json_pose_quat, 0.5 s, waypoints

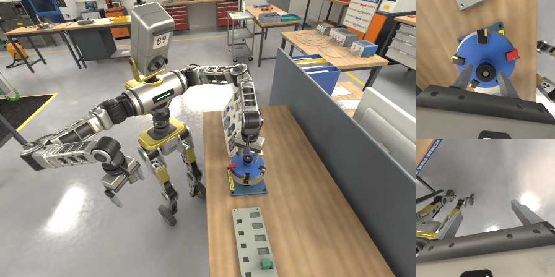R 360 -349 1102, 0 0 -100, 39 -92 0, 110. L 544 98 1046, 0 2 -100, -96 -29 0, 56. Base. Camera 865 -388 1688, -57 48 -67, 69 72 -7
{"right": {"position": [0.360, -0.349, 1.102], "rotation": [0.001, 0.980, 0.199, 0.001], "gripper": 0.110}, "left": {"position": [0.544, 0.098, 1.046], "rotation": [0.007, -0.803, 0.596, 0.006], "gripper": 0.056}, "base": [0.000, 0.000, 0.000]}

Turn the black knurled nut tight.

{"left": {"position": [0.543, 0.099, 1.046], "rotation": [0.001, -0.803, 0.596, -0.002], "gripper": 0.001}}
